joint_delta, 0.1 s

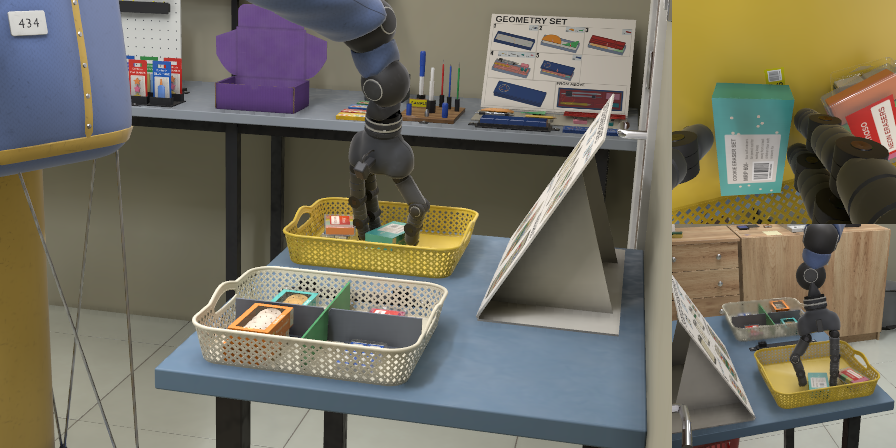R joints 103 2 -115 91 -50 24 -4, 682 252 37, -19 24 -95, -97 -16 16, 57, tips 0 -64 177, 15 17 190, -15 14 190. Torso joints 673. Base. Camera 1756 -1226 532, -60 76 -26, 78 62 2

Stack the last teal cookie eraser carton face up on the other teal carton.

R499500499501501497500490t500511500i500500500m500500500 B500500500
